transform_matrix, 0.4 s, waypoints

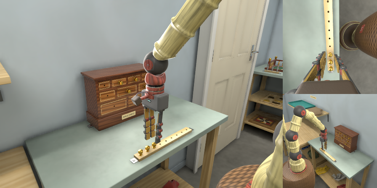R 400 193 65, -1 0 -100, -96 -29 1, 30. Base. Camera -142 471 462, 86 -36 -35, -39 -92 0
matrix: 0.293 -0.956 -0.007 0.400 -0.956 -0.293 0.000 0.193 -0.002 0.007 -1.000 0.065; gripper: 0.030
base: 0.000 0.000 0.000

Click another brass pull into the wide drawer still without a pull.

matrix: 0.293 -0.956 -0.009 0.398 -0.956 -0.293 -0.001 0.191 -0.002 0.008 -1.000 0.039; gripper: 0.007
